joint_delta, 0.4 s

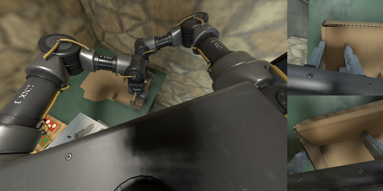R joints 83 19 -109 95 -69 -8 114, 490 -143 53, -1 1 -100, -78 62 1, 110. L joints 86 -14 -109 98 -73 -7 154, 356 -71 88, 0 0 -100, 75 67 0, 42. Torso joints 778. Base. Head -19 65. Camera 108 -20 672, 41 -14 -90, -33 -95 0

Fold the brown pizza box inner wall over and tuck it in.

R499500498500501493500499 L453484484455504469570500 B500500500
